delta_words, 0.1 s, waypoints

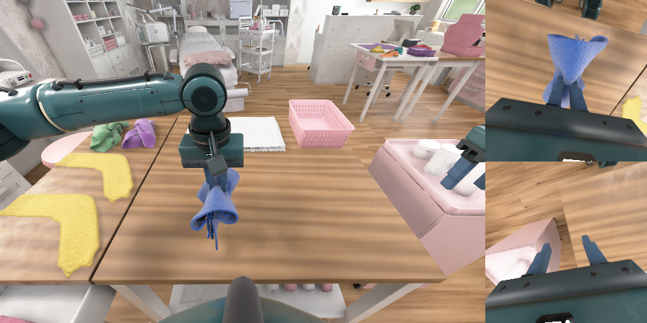R 460 289 276, 0 100 0, -100 0 1, 60. L -53 309 287, 1 100 2, -100 1 0, 14. Base. Head 0 40. Camera 1279, 0 64 77, 100 0 0

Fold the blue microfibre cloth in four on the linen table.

R left 1 tipaway 0 L left 35 up 1 near 1 tipnear 2 close 6 B500500500 E498500
